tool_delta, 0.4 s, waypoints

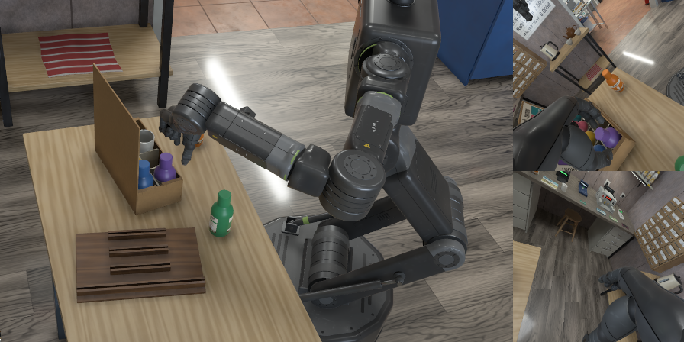R -68 735 1470, 0 100 0, -99 0 14, 96, tips 15 -12 123, 21 106 124, 4 106 125, -13 107 122, -28 104 102. L -15 951 1062, -6 100 0, 21 2 -98, 42, tips 15 -18 124, 24 -75 125, 6 -76 126, -10 -40 64, -21 -39 59. Base. Camera 1117, 10 68 73, 99 -14 0

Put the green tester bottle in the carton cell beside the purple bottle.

R500499499 L579580521498487500501t500499500i500500500m500500500r500500501l500501501 B500500500
